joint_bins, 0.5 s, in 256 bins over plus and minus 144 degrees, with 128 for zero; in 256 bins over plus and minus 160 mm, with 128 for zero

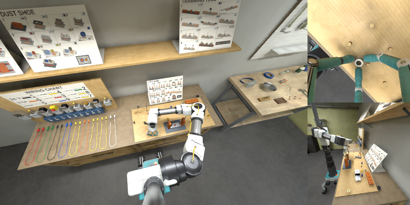R joints 80 39 -102 115 -99 77 -31, 339 -70 27, -10 2 -99, 33 -94 -6, 21, tips 0 -17 200, 15 9 199, -15 8 199. Torso joints 433. Base. Camera 51 -22 1085, 53 -11 -84, -21 -98 0

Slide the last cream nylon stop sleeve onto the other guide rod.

128 128 128 128 128 128 128 0 128 139 124 115 120 123 142 120 123 128 128 128 128
